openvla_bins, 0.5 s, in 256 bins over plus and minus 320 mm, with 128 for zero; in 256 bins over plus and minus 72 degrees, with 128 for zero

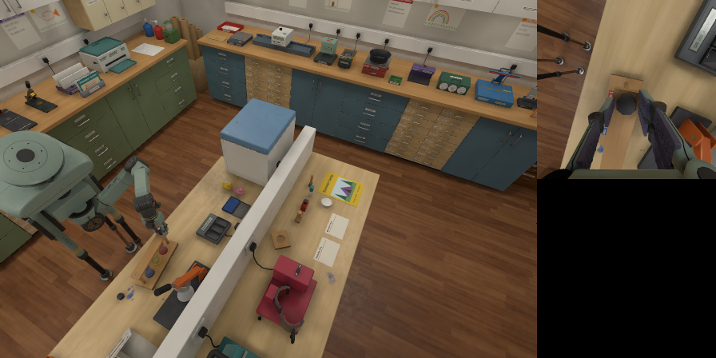R -550 263 1366, -1 64 77, 100 7 -5, 38. Base. Camera 1384, 1 -64 -77

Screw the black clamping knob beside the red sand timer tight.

128 128 128 128 128 128 49 128 128 128
